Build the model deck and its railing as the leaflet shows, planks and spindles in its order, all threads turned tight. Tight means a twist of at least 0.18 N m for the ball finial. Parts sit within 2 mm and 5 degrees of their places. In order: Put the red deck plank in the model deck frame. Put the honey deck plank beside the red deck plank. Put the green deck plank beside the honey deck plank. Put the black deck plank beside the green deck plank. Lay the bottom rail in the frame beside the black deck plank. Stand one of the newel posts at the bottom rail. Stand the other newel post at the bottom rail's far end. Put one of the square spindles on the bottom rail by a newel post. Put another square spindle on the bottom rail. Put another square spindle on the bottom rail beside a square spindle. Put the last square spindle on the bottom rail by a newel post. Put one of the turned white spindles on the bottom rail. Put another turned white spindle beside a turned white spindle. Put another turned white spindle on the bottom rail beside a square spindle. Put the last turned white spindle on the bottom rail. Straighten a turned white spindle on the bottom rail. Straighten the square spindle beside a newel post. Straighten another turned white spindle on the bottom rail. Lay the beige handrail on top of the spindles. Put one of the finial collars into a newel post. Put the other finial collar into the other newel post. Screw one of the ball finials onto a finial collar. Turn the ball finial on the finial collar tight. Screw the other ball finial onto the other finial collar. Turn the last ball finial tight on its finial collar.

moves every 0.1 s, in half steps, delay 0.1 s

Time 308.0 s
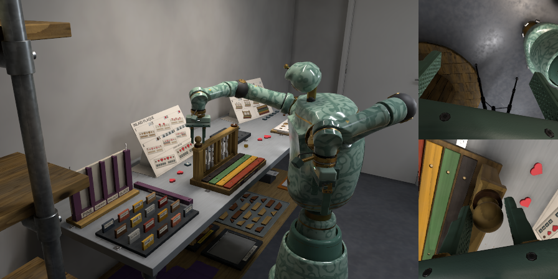C521 R487660658499600500401499485040e538607710 L581649499500600500504500600110e647581529

R500500500502392500500
R502498500502416500484
R502498500500460500500
R502500500500490500500
hold
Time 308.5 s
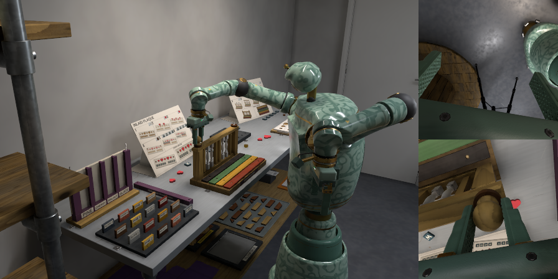C521 R487660658499600499441498419032e539605709 L581649499500600500504500600110e647581529

R500500500500526500500
R500500500500568500490
R500500500498598500500
R500500500498606500500e497516506
R500500500498608500500
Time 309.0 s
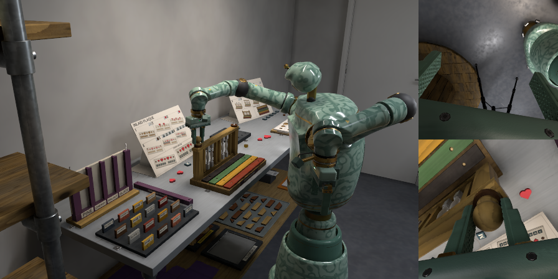C521 R487660658499600499412499452032e539606709 L581649499500600500504500600110e647581529

R500500500498608500500
R502500500498608500500
R502500500498608500500
R502500500498608500500
R502500500498608500500
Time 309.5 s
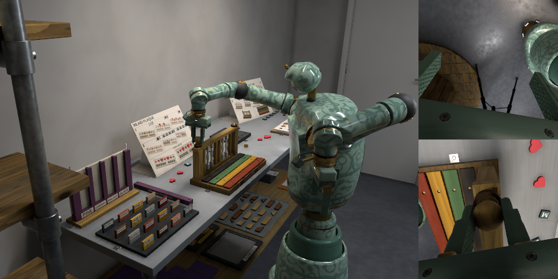C521 R487660658498600500413499550031e538609710 L581649499500600500504500600110e647581529

R502500500496608500500
R500500500496608500500
R502500498496608500500
R502500496496608500500
R502500498496608500500
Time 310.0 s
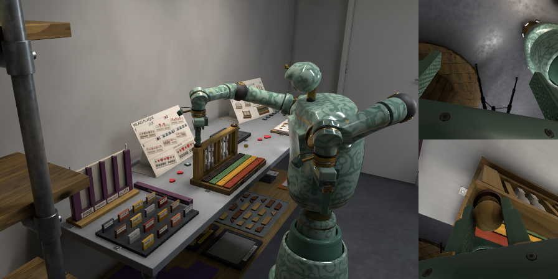C521 R487660658498600501498499600031e537611710 L581649499500600500504500600110e647581529

R500500498494608499500
R500500498494608499500
R498500498496608502500e496520502
R500500498496608502500
R500500498496608502500
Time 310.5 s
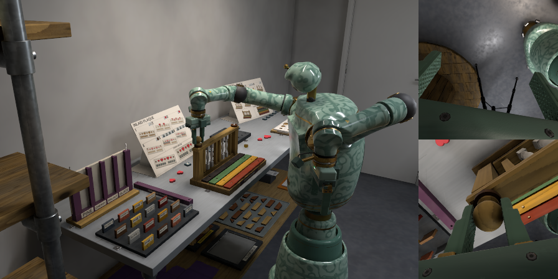C521 R487660658500600501585500553031e537614710 L581649499500600500504500600110e647581529

R498500500498608502500
R498500500498608502500
R498500500498608502500
R500500500500608502500
R500500500500608502500
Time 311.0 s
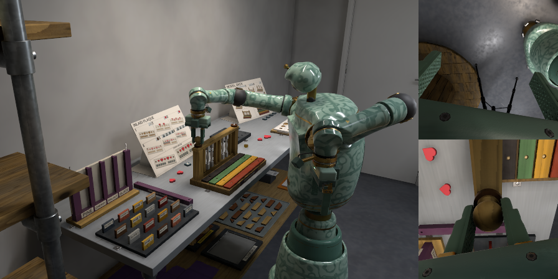C521 R487660658500600499589500455031e536618710 L581649499500600500504500600110e647581529

R500500500500608502500e496524496
R500500500498582500500
R500500500498540500500
hold
hold
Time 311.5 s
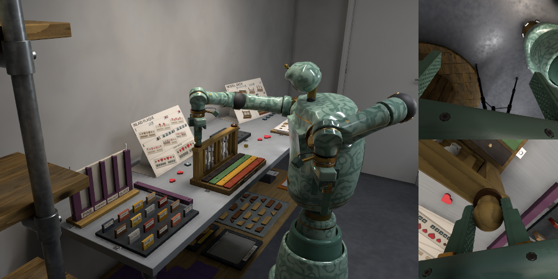C521 R487660658499600499531500405031e535622709 L581649499500600500504500600110e647581529

hold
hold
R502500498
hold
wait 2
R502500498500500500510
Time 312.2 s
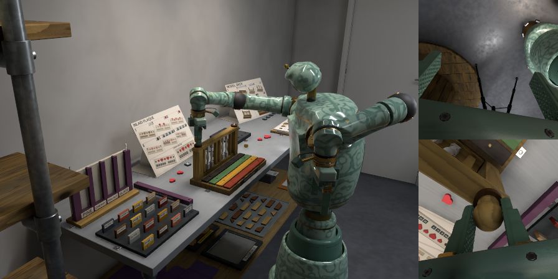C521 R487660658499600500530500405031e535622709 L581649499500600500504500600110e647581529

R502500498500500500509
hold
R500500502
R500500502498476500500
R500500500500432500500
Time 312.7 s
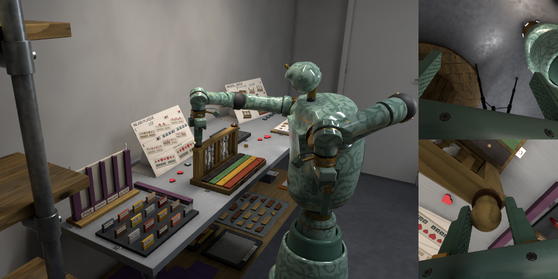C521 R487660658499600500533500406040e535622709 L581649499500600500504500600110e647581529

R502498500502402500500
R502498500502394500500
R500498502502394500500
R500498502502392500500
R500500500500392500500
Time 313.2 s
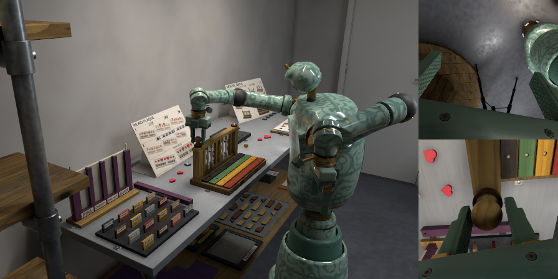C521 R487660658499600500595501470040e536618710 L581649499500600500504500600110e647581529

R500498500500392500500
R500498500502392500500
R502498500502394500500
R502498500502394500500
R500498502500392502500
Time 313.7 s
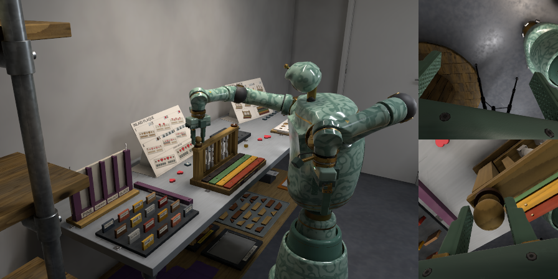C521 R487660658499600500582501558040e537614710 L581649499500600500504500600110e647581529

R500500500500390500500
R502500500502394500500
R500498500502392502500e500494500
R500498500502392500500
R500500500502394500500
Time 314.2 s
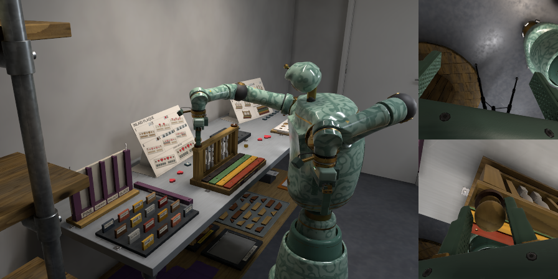C521 R487660658498600499482500598040e537611710 L581649499500600500504500600110e647581529

R502498500500394500500
R502498502500392500500
R500498500502392500500
R500500500502392500500
R500498500500394500500
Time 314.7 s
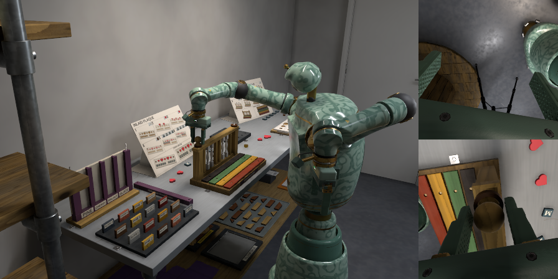C521 R487660658499600499407499536040e538608710 L581649499500600500504500600110e647581529

R502498502502392500500
R502498500502392500500
R500500500502392500500
R500500500500392500500
R502498500500418500493
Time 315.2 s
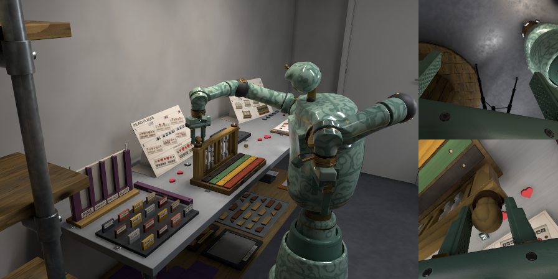C521 R487660658499600499421499438040e539606709 L581649499500600500504500600110e647581529

R502498500500460500500
R500500500500490500493
R500500500
hold
hold
R500500500500524500493
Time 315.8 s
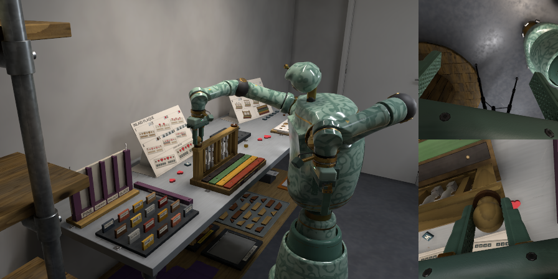C521 R487660658499600499441499419032e539605709 L581649499500600500504500600110e647581529

R500500500500566500500
R500500500498596500500e496514504
R502500500498604500500
R502500502498606500500
R502500500498606500500
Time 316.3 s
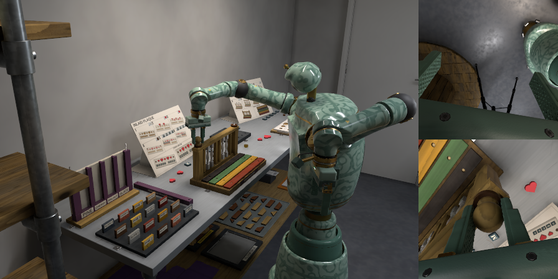C521 R487660658499600499405499469032e538607710 L581649499500600500504500600110e647581529

R502500500498606500500
R502500500498606498500
R502500500498606498500
R502500498498606500500
R502500498496606500500
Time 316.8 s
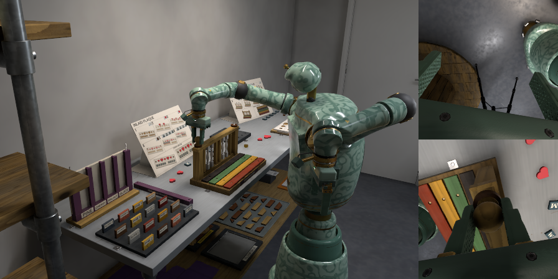C521 R487660658498600500423499564032e538609710 L581649499500600500504500600110e647581529

R502500498496606500500
R502500498496606500500
R502500498496606500500
R500500498494606499500
R500500498496606500500e498520504
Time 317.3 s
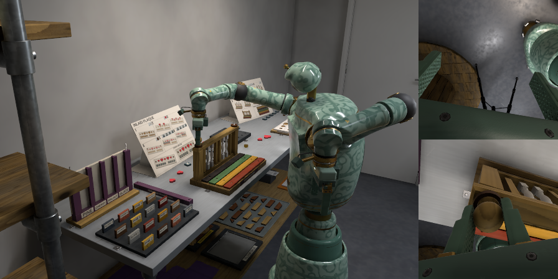C521 R487660658498600501514499599032e537611710 L581649499500600500504500600110e647581529

R500500498496606502500
R498500498498604502500
R498502500498606502500
R498502500498608502500
R498502500498608502500
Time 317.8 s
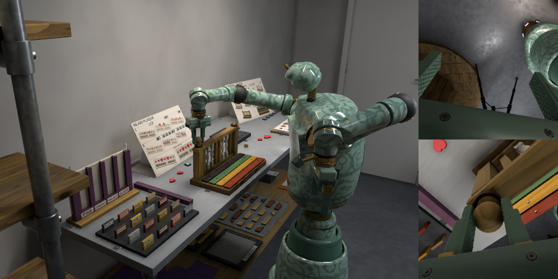C521 R487660658499600500591500542032e536615710 L581649499500600500504500600110e647581529

R498502500498608502500
R500502500498584502500
R500500500498542500500
hold
hold
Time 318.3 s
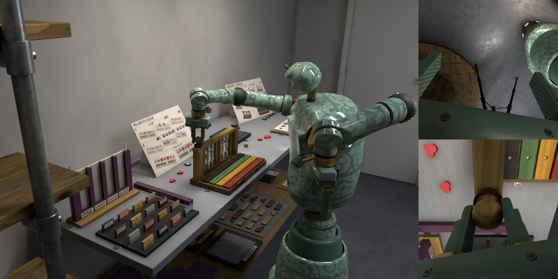C521 R487660658499600499594501467032e536618711 L581649499500600500504500600110e647581529

R502500500500546500500
R502500500500584500500
R502500500500560500500
R500500500498524498500
hold
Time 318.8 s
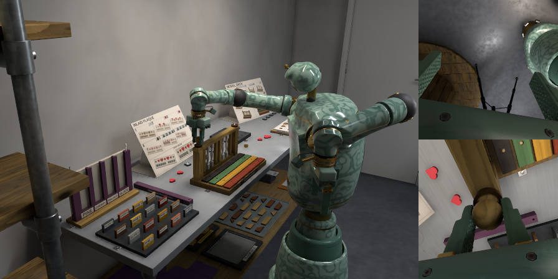C521 R487660658498600500575501434032e536619710 L581649499500600500504500600110e647581529

R502500500500504500500
hold
hold
R502500500500502500511
hold
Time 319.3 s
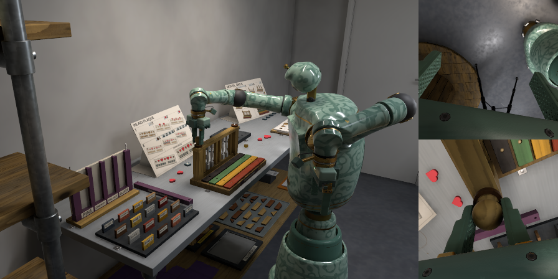C521 R487660658499600500574500432032e536619710 L581649499500600500504500600110e647581529

hold
hold
hold
hold
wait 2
R500478502
